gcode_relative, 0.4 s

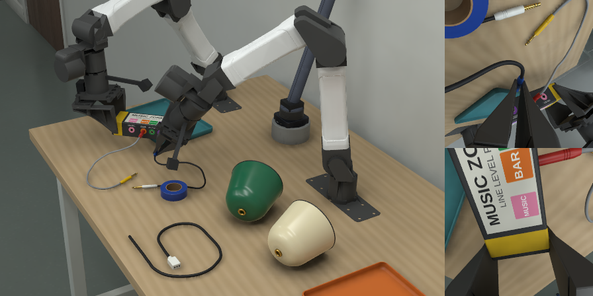R 418 -143 76, -4 5 -100, 65 76 2, 60. L 390 24 74, 18 -65 -74, 71 -44 56, 7. Camera 993 1406 926, -43 -76 -49, -87 49 0

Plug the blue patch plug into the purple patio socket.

T1 G91 G1 X-0.5 Y-0.1 Z0.0 A0.0 B0.1 C0.0 S49.6
T2 G91 G1 X-1.7 Y-9.0 Z3.5 A-1.8 B-2.3 C-7.2 S0.0
